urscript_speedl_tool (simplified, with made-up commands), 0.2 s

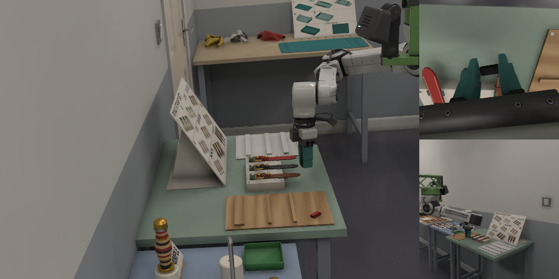R 243 748 1674, 0 100 0, 17 0 -99, 30. Base. Camera 805, -3 36 93, 100 9 0

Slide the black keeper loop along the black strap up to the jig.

speedl(in_tool([0.024, -0.136, 0.054, -0.04, -0.01, 0.75]), a=5)
rq_move(188)
set_base([0.000, 0.000, 0.00])
